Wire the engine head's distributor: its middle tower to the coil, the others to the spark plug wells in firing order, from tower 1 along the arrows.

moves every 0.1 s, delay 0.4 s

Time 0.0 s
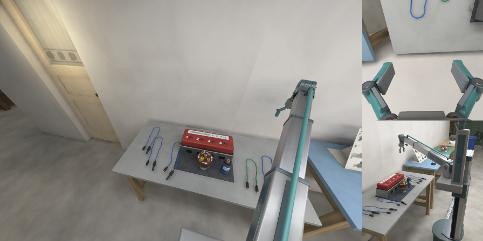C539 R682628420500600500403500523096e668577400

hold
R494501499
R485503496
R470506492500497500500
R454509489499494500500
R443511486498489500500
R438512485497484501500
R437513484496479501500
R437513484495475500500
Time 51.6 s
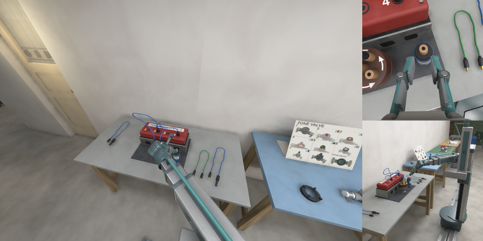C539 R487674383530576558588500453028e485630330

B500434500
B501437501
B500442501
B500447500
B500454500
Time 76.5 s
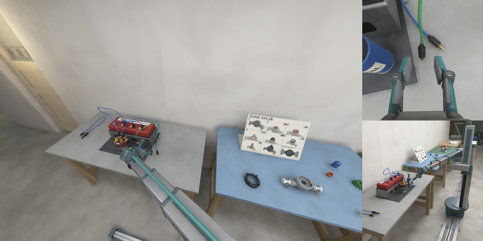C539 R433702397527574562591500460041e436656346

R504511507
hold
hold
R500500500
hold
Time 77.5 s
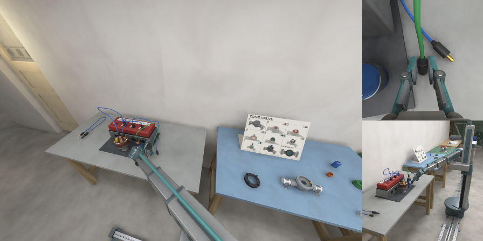C539 R437716407524577559592500462017e440666356

R490464493503499498500
R482453490505498497500
R475446486508498497500
R469445486510498496500
R463448488511497496500
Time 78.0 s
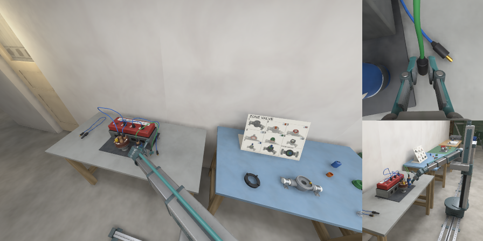C539 R437713407524577559592500462017e440664356

R457452492512496495500
R452456497513496495500
R448460502513496495500
R446463506514496496500
R445466510514496496500
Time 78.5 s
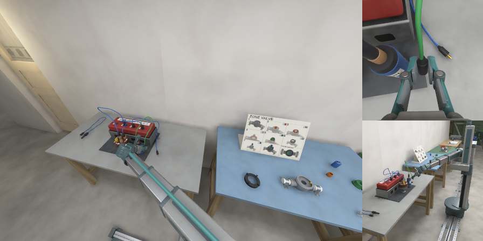C539 R426691401526569568594500465017e430649346

R443470513513496496500
R442473517513496496500
R443481524512496496500
R446489530510496497500
R454502534508497498500
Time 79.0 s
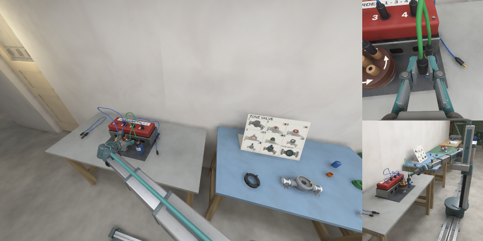C539 R403673402525552582596500470017e409642341

R464511534506497499500
R479516527
R491515518
R498510508
hold
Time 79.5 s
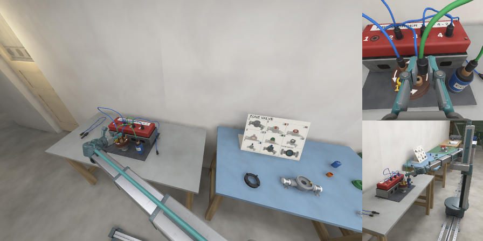C539 R379666412523536590597500475017e387643347

hold
hold
hold
R501504501
R501508501500500499500
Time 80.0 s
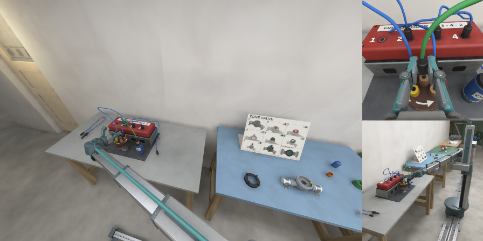C539 R373671420521534592597500477017e382649354

R501510501
R500511501
R500512500
R500514500
R500515500
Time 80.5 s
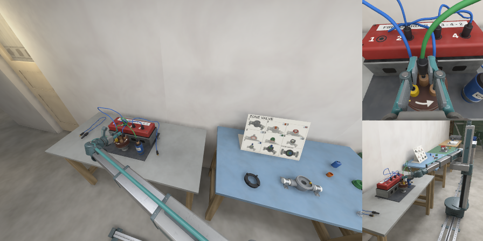C539 R374673420521534592597500477017e382651354

R500519500
R500519500
R500519500
R500519500
R500518501
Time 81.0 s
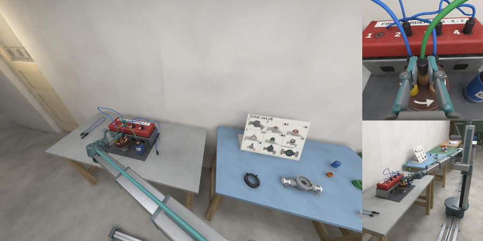C539 R373677420521532592597500477017e381655354

R500513501
R500508501497501500500
R500505500
R500503500
R500502500
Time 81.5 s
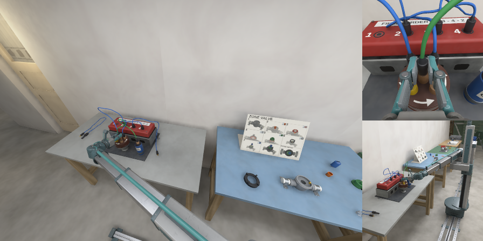C539 R373678421521531593597500478017e381658355

hold
hold
hold
R500512500
R500520500
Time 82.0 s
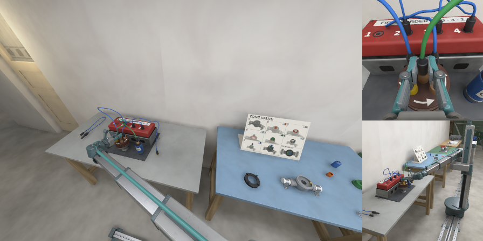C539 R374677420522532592597500477017e382656354

R500522500
hold
R500515500
R500508500
R500505500
R500502500
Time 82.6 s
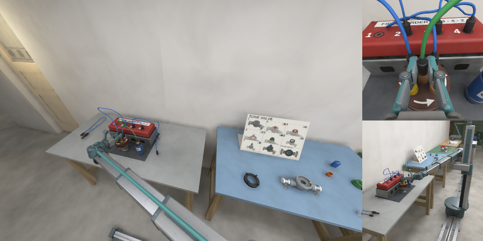C539 R373678421522530593597501477017e380658355

hold
hold
R500510500
R500517500
R500522500
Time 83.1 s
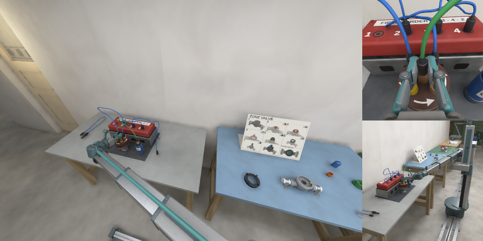C539 R373678420522532592597500477017e382656354

R500525500
hold
hold
hold
R500520500
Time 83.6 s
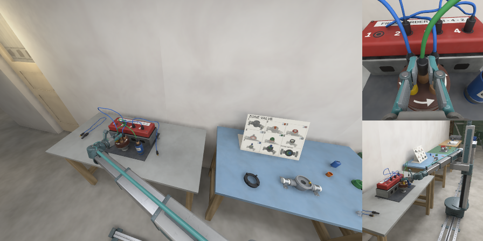C539 R373679421522530593597501477017e381658355

R500513500
R500505500
R500501500
R500499500
R500498499
R500498499
hold
